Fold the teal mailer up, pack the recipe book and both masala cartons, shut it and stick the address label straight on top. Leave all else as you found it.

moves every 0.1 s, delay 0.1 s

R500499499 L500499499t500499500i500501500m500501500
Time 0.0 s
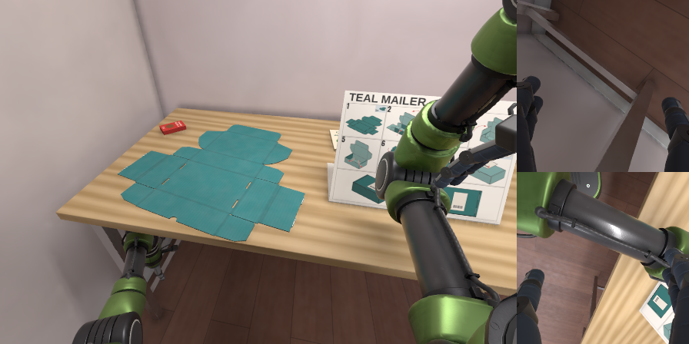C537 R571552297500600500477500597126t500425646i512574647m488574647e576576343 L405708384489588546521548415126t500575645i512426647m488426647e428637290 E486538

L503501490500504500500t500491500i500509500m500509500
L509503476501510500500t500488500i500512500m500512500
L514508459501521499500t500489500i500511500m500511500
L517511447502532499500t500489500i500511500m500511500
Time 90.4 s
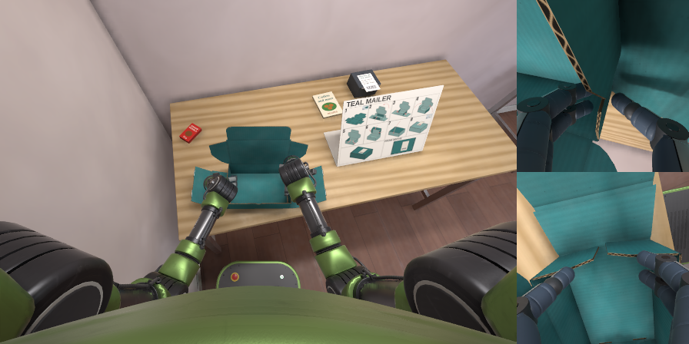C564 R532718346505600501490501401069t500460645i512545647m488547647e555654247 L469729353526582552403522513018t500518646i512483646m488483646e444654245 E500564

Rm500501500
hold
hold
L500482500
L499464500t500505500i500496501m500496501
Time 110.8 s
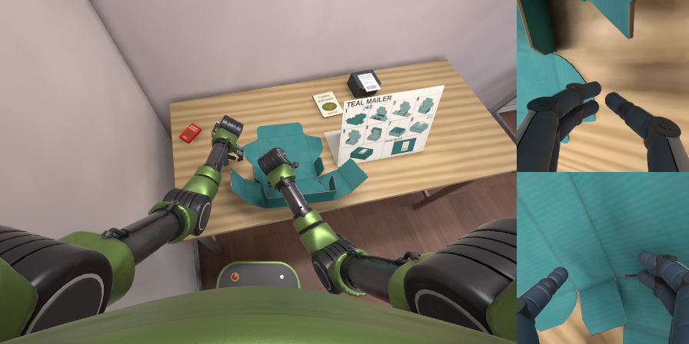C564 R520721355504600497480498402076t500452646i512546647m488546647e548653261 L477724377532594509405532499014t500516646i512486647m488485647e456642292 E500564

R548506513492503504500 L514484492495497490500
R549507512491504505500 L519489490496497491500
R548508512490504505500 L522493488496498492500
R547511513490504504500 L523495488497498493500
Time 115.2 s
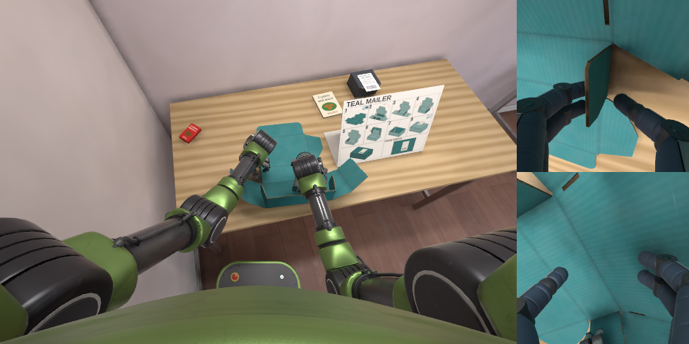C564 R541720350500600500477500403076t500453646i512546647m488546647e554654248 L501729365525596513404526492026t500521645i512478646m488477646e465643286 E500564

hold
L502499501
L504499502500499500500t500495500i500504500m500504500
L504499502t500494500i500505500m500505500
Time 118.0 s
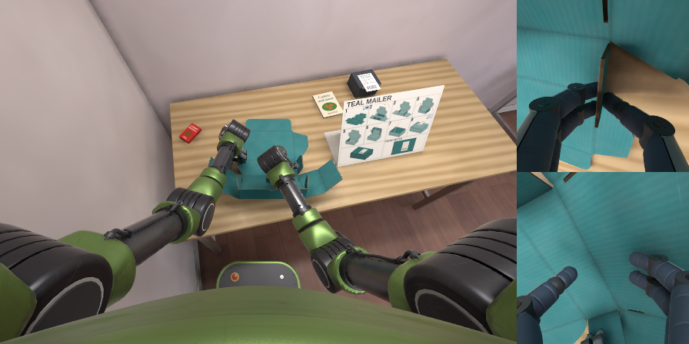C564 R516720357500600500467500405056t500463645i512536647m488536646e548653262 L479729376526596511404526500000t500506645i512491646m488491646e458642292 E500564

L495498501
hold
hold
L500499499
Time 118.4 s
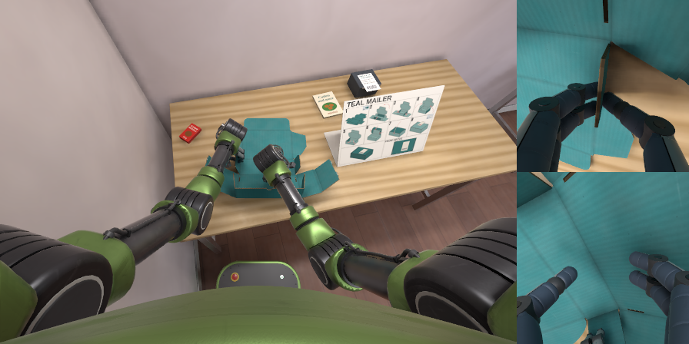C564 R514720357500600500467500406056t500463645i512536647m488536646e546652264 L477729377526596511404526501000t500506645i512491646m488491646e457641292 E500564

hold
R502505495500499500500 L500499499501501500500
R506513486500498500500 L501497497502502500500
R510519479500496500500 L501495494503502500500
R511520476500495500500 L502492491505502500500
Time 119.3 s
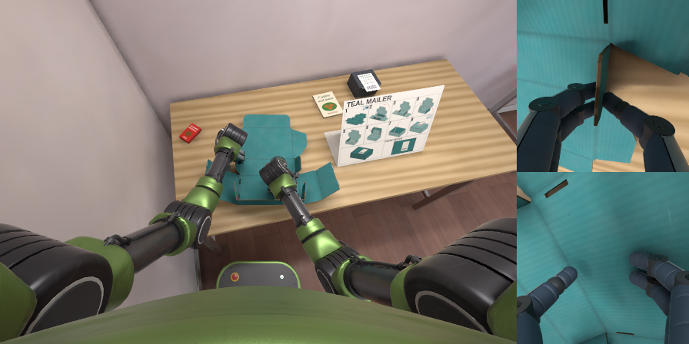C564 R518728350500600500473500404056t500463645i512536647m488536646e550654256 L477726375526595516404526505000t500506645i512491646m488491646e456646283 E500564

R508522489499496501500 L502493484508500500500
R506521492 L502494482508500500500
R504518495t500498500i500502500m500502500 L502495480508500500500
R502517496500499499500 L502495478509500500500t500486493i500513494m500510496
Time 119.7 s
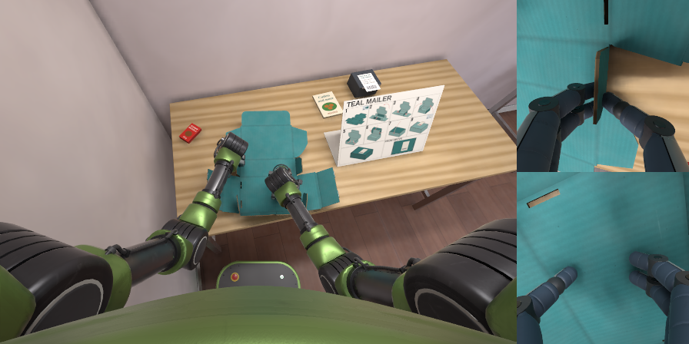C564 R521736345499600499478499402056t500463645i512536647m488536646e552654254 L478723369526593526403525508000t500506645i512491647m488492646e453650273 E500564

R502517496t500497501m500503501 L502496477510500499500
Rt500496501 L501499475511500499500
L500504475511500500500
Rt500495502i500502502 L500508475511500500500
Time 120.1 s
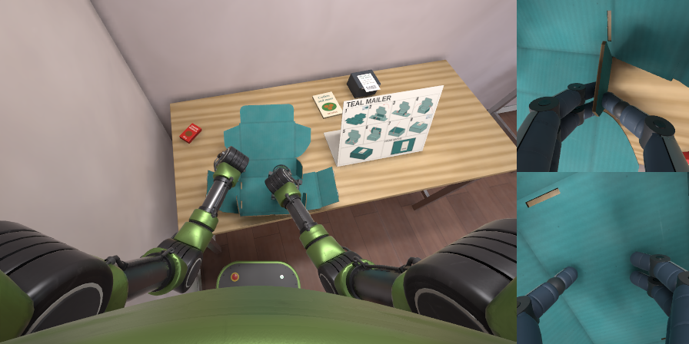C564 R521737347500600500478500402056t500464644i512537645m488537646e552654256 L479722363527589537404524510000t500506645i512491647m488491646e450653262 E500564

Rt500494502m500503502 L500512476510500500500
L500515478509501500500
Rt500493502 L500516481506501500500
Ri500503502m500504502 L499517485t500489495
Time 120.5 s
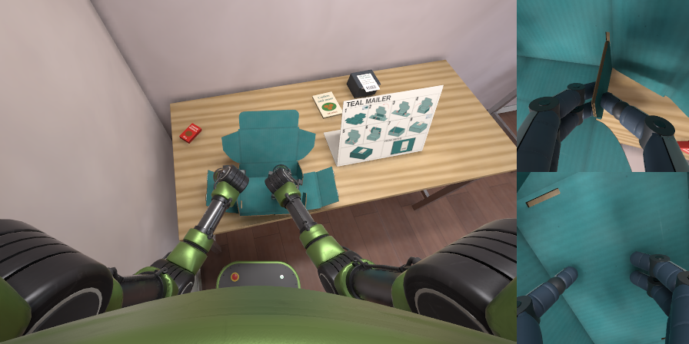C564 R521737347500600500478500402056t500464645i512537646m488537646e552654256 L479723357527584548404523513000t500505644i512491647m488490646e446655251 E500564

Rt500493502 L499516490
Rt500492501i500504502m500505502 L499513494i500515493m500513495
Rt500492501m500506502 L499512497
Ri500505502
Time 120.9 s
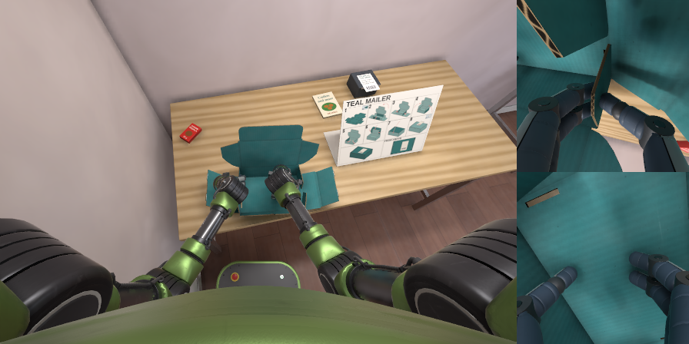C564 R521737348500600500478500402056t500463646i512536646m488536646e552654257 L479726353527581553404523515000t500504643i512490647m488489646e444655247 E500564

Rt500491501m500507502
Ri500506502
Rm500508502 L500508501t500491497m500514495
Rt500490501i500507502
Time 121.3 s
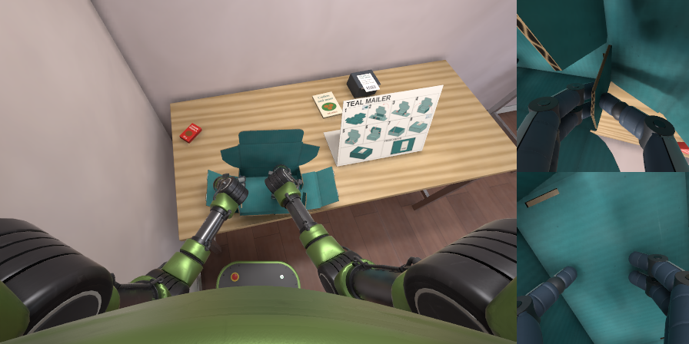C564 R521737347500600500478500402056t500463646i512536646m488536646e552654257 L479727352527581552404523516000t500504643i512490647m488489646e444655247 E500564

R503514497m500509502
R503501497i500508502
R503483497m500510501
R504462496500499500500i500508501
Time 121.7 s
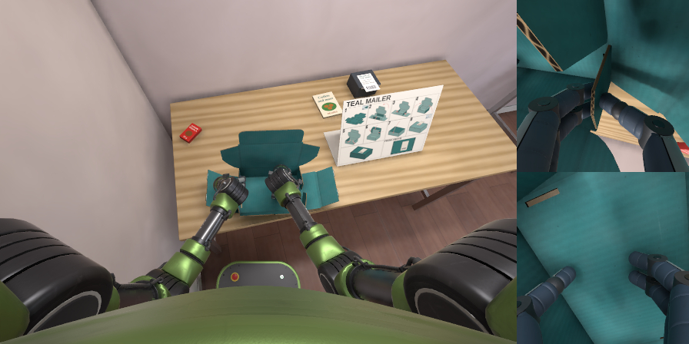C564 R521736347500600499478499402060t500459646i512537647m488537647e552654256 L479726352527581552404523515000t500504644i512490647m488489647e444654246 E500564

R507441496502499500500t500501499i500500499m500500499 Lt500489494i500513494m500513495
R518439486503497499500t500506499i500496498m500495499
R530444478504496498500t500507499i500495498m500494499
R542456470505494497500
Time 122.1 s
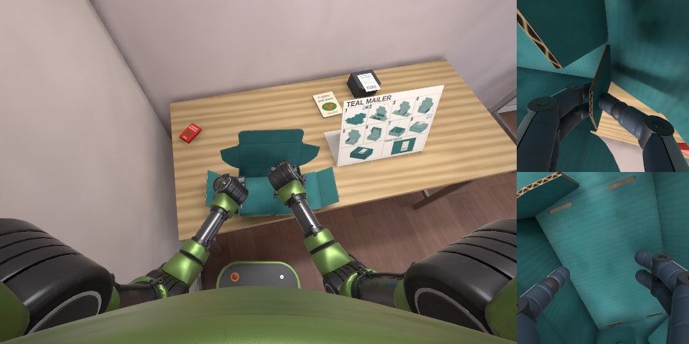C564 R524721344500600501480501402069t500455646i512542647m488543647e555654248 L479726351527581552404523515000t500503643i512489647m488489647e444654245 E500564

R548467466506494496500t500503500
R545484468506494496500 L499507500499499501500
R536498473505495497500m500499500
R523505484
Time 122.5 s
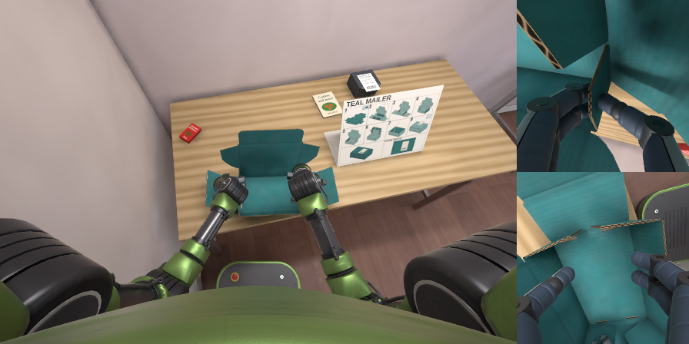C564 R538709334503600507486508401061t500461646i512538646m488539647e560653231 L479727351527581552404523515000t500502643i512489647m488489647e443654245 E500564

R511505492
hold
hold
Lt500491496m500514494
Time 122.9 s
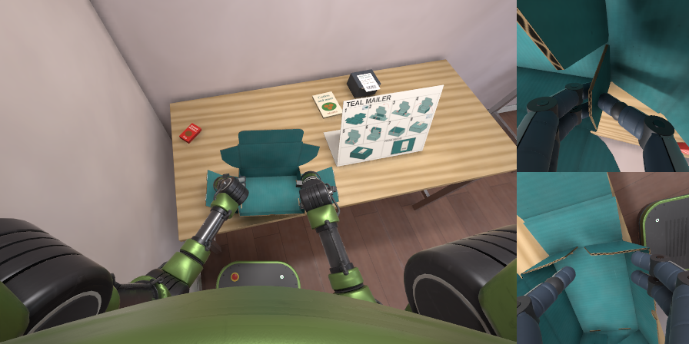C564 R544710330504599510489510401060t500461646i512538646m488538647e561651224 L479727352527581552404522515000t500502643i512489647m488489647e444654246 E500564

hold
hold
hold
R499501502
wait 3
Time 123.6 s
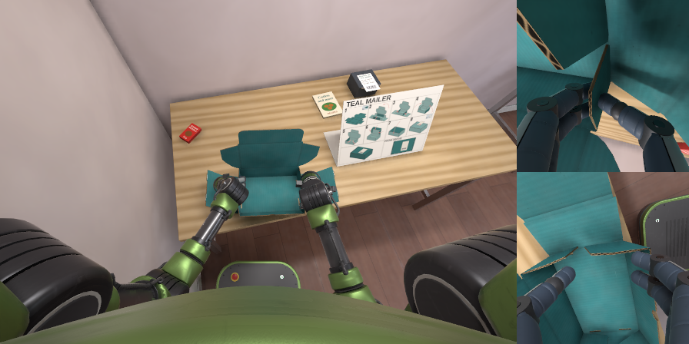C564 R544711330505599510489510401060t500461646i512538646m488538647e561651224 L479727351527581552404522515000t500503643i512489647m488489647e444654246 E500564

hold
R500506504501500500500t500498500i500502500m500502500
R501511508503501500500
R501514510504501500500
R500514510505500500500
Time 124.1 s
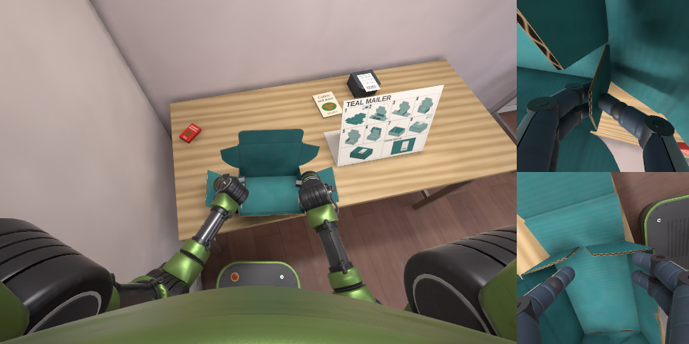C564 R544712331505599511489511401062t500460646i512539646m488539647e561652225 L479727351527581552404522515000t500503643i512489647m488489647e444654246 E500564

R500511512503500500500 L499508499
R499508515501500500500 L499509499
R499506517499500500500 L499510498
R499507518
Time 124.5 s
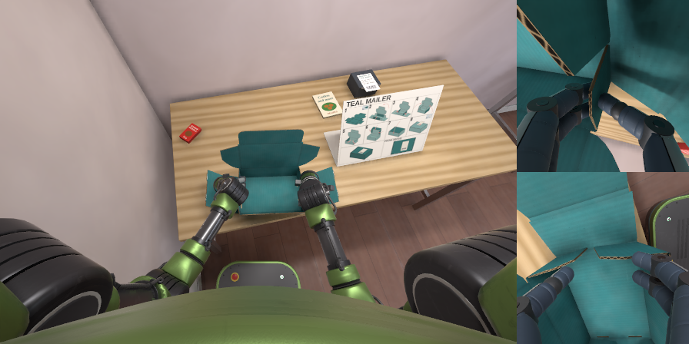C564 R544716335505599515489515402063t500459646i512539646m488540647e560652227 L479727351527581552404522515000t500503643i512489647m488489646e444654246 E500564

R499508518i500502501 L499510499
R499508517 L499510499
R500509513496500500500i500503502
R500509508491500500500i500504502 Lt500490496m500514495
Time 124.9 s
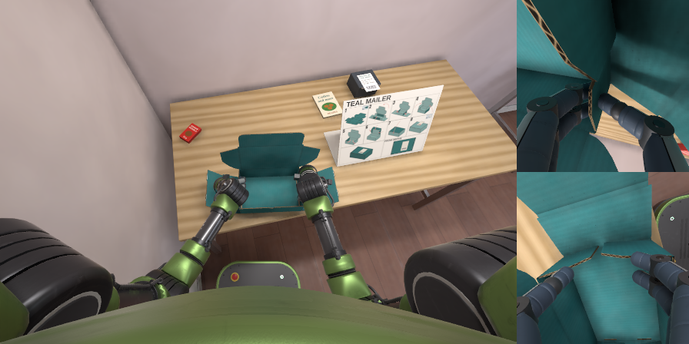C564 R544717341505599514489514402063t500459646i512538646m488540647e558653233 L479727351527581553404523515000t500502642i512489647m488488646e443654245 E500564

R500512504489500500500
R501514502490500500500i500501502
R501515500493500500500
R502517499496500500500t500498500i500502502m500501500
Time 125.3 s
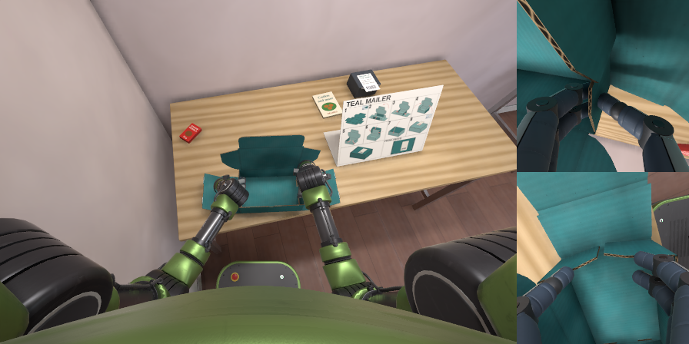C564 R544718343505600504489505401064t500459646i512541646m488540647e557654241 L479728351527581553404523515000t500502642i512489647m488488647e444654246 E500564

R502517498498500500500
R502518497498500500500
R502518497t500495501m500501500
Ri500503502
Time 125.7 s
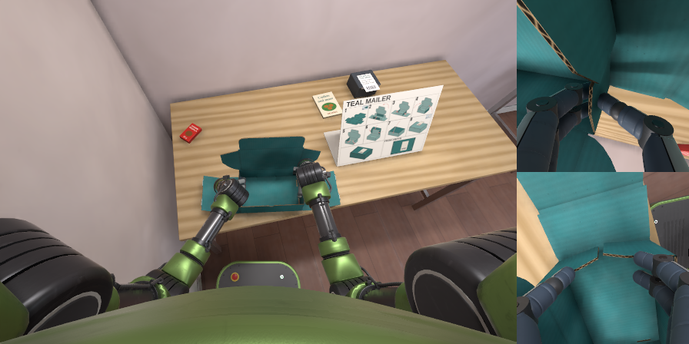C564 R544719344505600500489500401062t500461645i512541646m488541647e556654244 L479728351527581553404523515000t500502643i512489647m488488647e444655246 E500564

Rt500493501
R502518497i500504502
Rt500492502
Rt500491502i500505503
R502517497497500500500t500487501i500509502m500503500
R502515496495500500500t500486501
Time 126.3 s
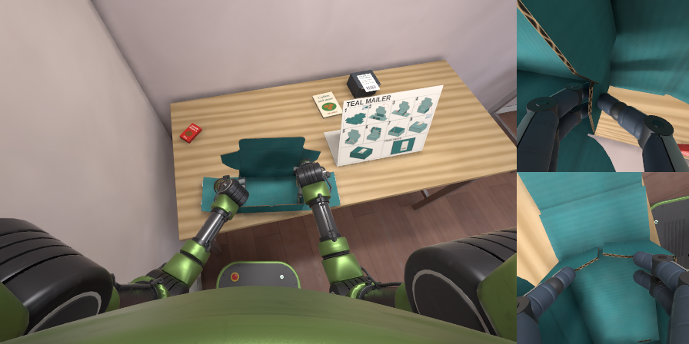C564 R545719344505600500489500401062t500461645i512540646m488541647e556654244 L479728351527581553404522515000t500502643i512489647m488488647e444655247 E500564

R501513497493500500500t500485501i500511502m500503500
R501512497491500500500t500484501i500512502
R501511498t500484500i500513501 Lt500495498i500507498m500508498
R501512498493500500500t500484500i500512501 Lt500501500i500501500m500501500
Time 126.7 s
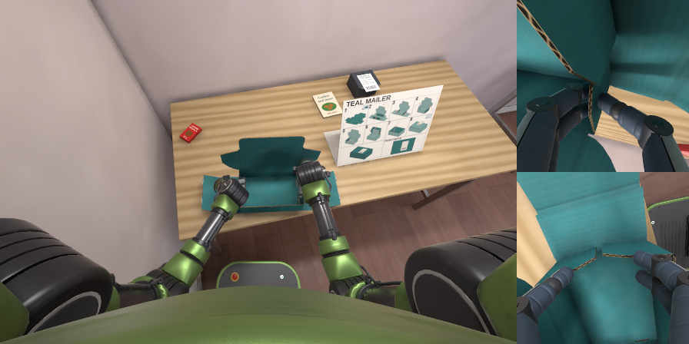C564 R544719344506600497489497401067t500458645i512541647m488544647e556654245 L479728351527581553404522515000t500502643i512488647m488488647e444655246 E500564

Rt500484500i500511500 Lt500502500i500499500m500499500
Lt500503500i500498499m500498499
Rt500484500 L500505502t500504500i500497499m500497499
Rt500483500i500503500 Lt500511501i500493499m500493499
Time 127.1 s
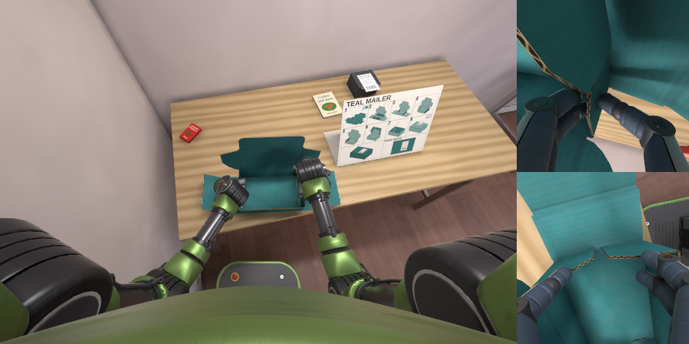C564 R544718343506600493489494401073t500457646i512550648m488544647e556654246 L479729351527581552404522515001t500504643i512487648m488486647e444654246 E500564

Rt500490500i500506499 Lt500512502i500495500
Rt500501500i500499500m500497500 Lt500510502i500498500m500498500
Rt500507499i500494500m500494499 Lt500506502m500501500
Rt500511499i500488501m500491499
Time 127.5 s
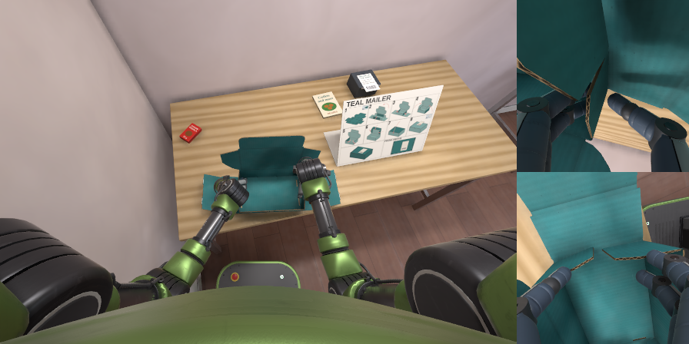C564 R544718343506600493489494401075t500457645i512555646m488544647e556654246 L479729351526581552404522514017t500515644i512482647m488480646e444654247 E500564

Rt500506500m500494500
Rt500501501i500493500m500499500 Lt500501500
Rt500498502m500503501
Rt500496501m500504500
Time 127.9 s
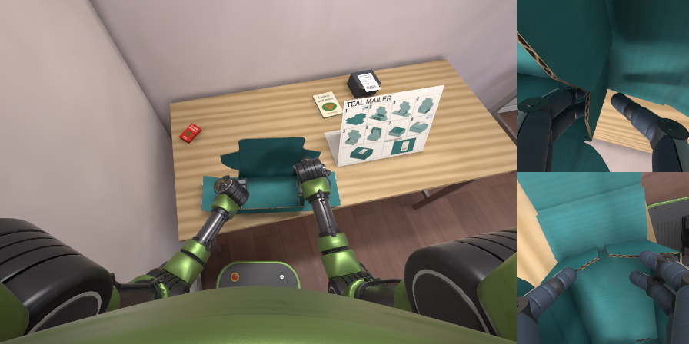C564 R544719343506600494489495401062t500463644i512547647m488537646e556654244 L478730350526582551404522514018t500518645i512482647m488482646e444654245 E500564

Rt500496501i500499500m500504500
Rt500496501i500501500m500504500
hold
Rt500496501
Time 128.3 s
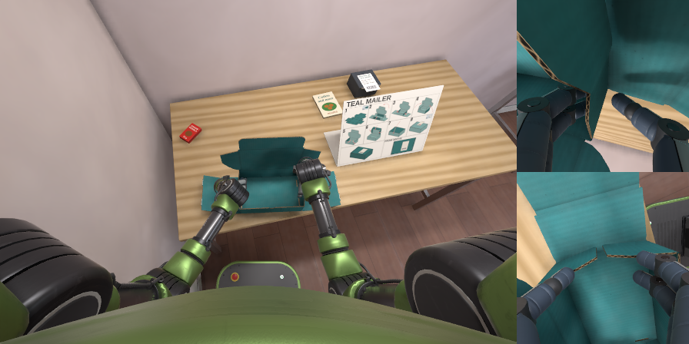C564 R544719343506600494489495401065t500460644i512544646m488541647e556654245 L479730351526582551404522514019t500518645i512482647m488482646e444654246 E500564

Rt500496502i500502500 L500501501
Rm500501500 L501502501
hold
L501501501
Rt500495501m500501500
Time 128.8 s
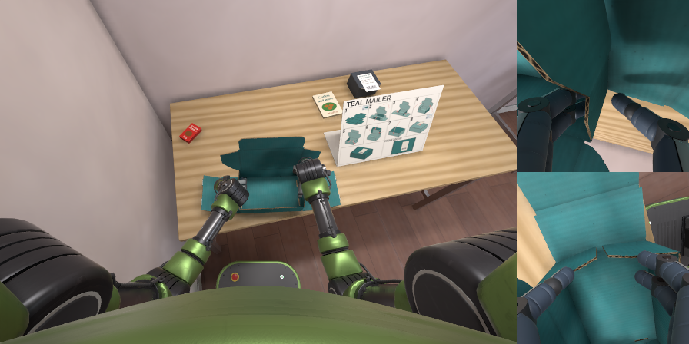C564 R544719343506600494489495401067t500460644i512545646m488543647e556654245 L479730351526582551404522514019t500518645i512482647m488482646e444654246 E500564

hold
L500500501
L500497501
L500483501
L500466500t500505500i500496500m500496500
L496448499497501498500t500513500i500487500m500487500
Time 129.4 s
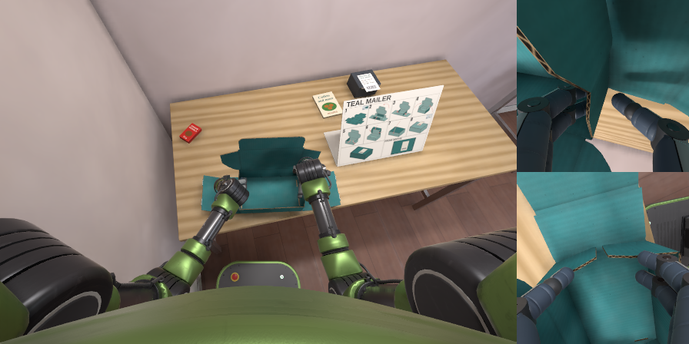C564 R544719343506600494489495401067t500460644i512545646m488543647e556654245 L479728351526582552404522514019t500518645i512482647m488482646e444654246 E500564

L489441498493501496500t500515500i500485500m500485500
L470454495486502490500
L452477490479503485500
L443498487476503483500
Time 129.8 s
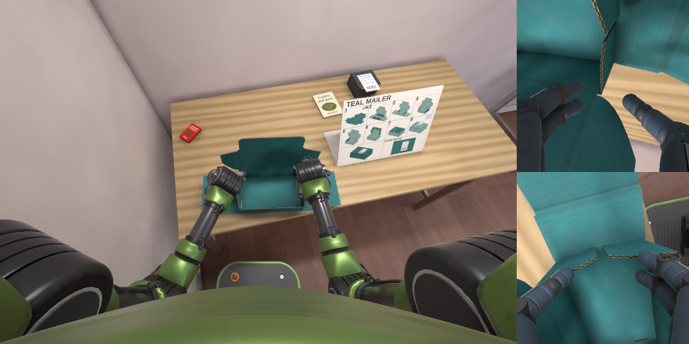C564 R544719343506600494489495401067t500459644i512545646m488543647e556654245 L475711350531584546405527514045t500532645i512469647m488469646e443654243 E500564

L443509487477504483500
L450516489479503485500
L456520490482503488500
L462523492484502490500
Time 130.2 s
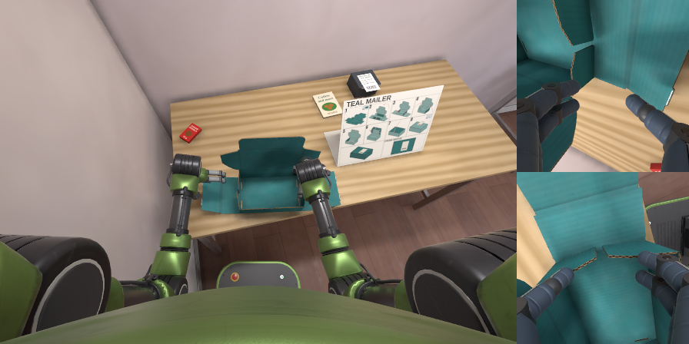C564 R544719343506600494489495401067t500459644i512545646m488543647e556654245 L459711346547585524412546508050t500534645i512467647m488467646e445654246 E500564

L468524493486502491500
L475525495489502493500
L482526496492501495500
L491528498
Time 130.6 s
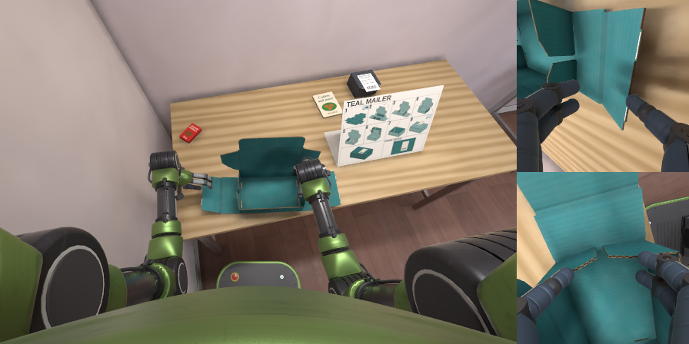C564 R545719343506600494489495401067t500460644i512545646m488543647e556654245 L445720342559581506419559500050t500534645i512467647m488467646e444654255 E500564

L497527499
L501520500499500500500
hold
hold
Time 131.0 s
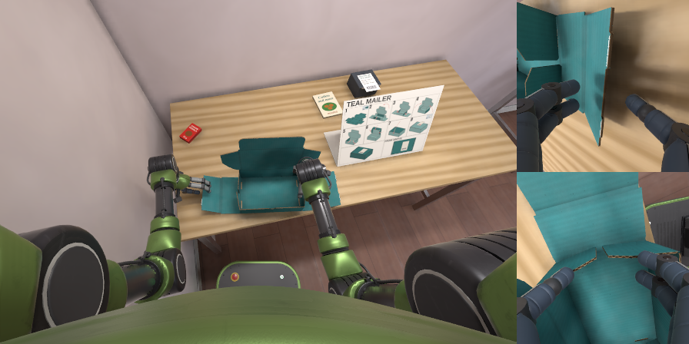C564 R545719343506600494489495401067t500460644i512545646m488543647e556654245 L443728341561579502421561498050t500534645i512467647m488467646e442654259 E500564

hold
hold
L505503500
L509505499
L516505499
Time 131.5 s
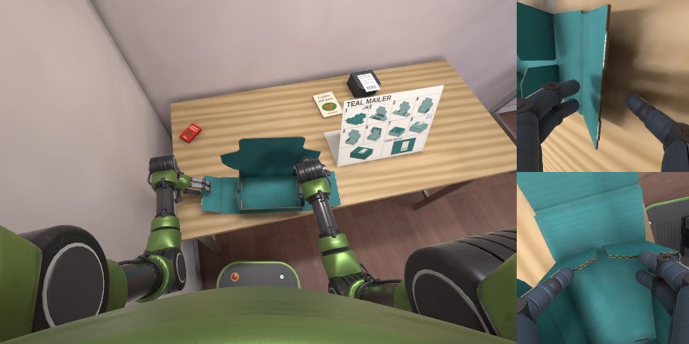C564 R545719343506600494489495401067t500460644i512545646m488543647e556654245 L443729341561579502421561498050t500534645i512467647m488467646e442654259 E500564

L521501500
L525495501
L527487502
L528478502500500498500
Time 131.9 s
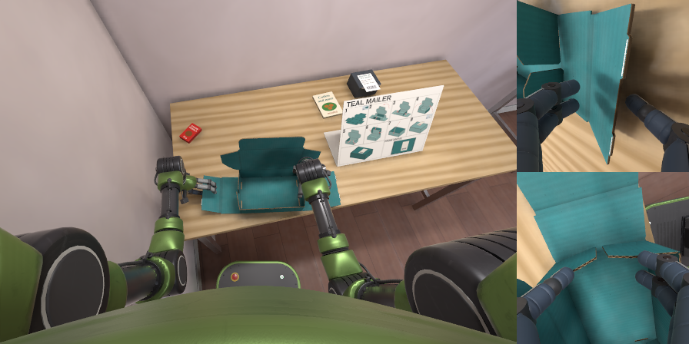C564 R545719343506600494489495401067t500460644i512545646m488543647e556654245 L449730341561579502421561498050t500534645i512467647m488467646e443654258 E500564

L530470502500500496500
L533464502500500494500
L537461502500500492500
Ri500501500 L538462502500500491500
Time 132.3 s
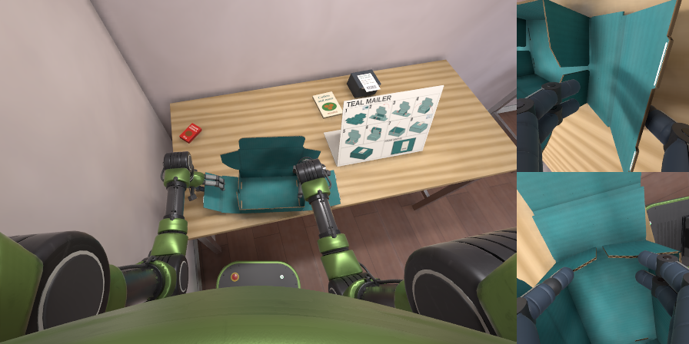C564 R544719343506600495489495401068t500459644i512546646m488543647e556654245 L459721342563578503422563498050t500534645i512467647m488467646e444654256 E500564

L539465501500500490500
L538470501500500491500
L535476501500500493500
L526483501500500495500
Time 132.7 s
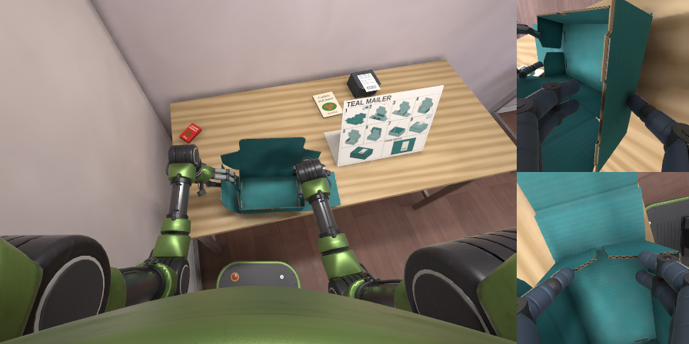C564 R545719343506600494489495401067t500460644i512545646m488543647e556654245 L472709342570571503429570498051t500535645i512467647m488467646e445654255 E500564

L512491501t500498500
L485502501500500501500
L461510500500500505500t500501500i500497500m500498500
L449513500500500507500
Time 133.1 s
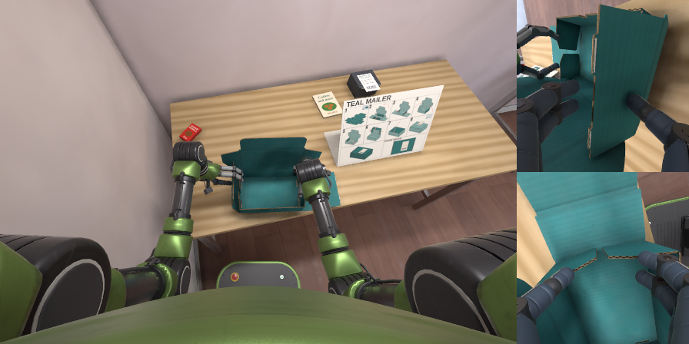C564 R544719343506600494489495401067t500460644i512546646m488543647e556654245 L477705342573568503432573498051t500535645i512467647m488467646e445654255 E500564

L448511501499500507500i500498500
L447510502499500507500t500501500
L444511501499500508500
L441513498500500508500
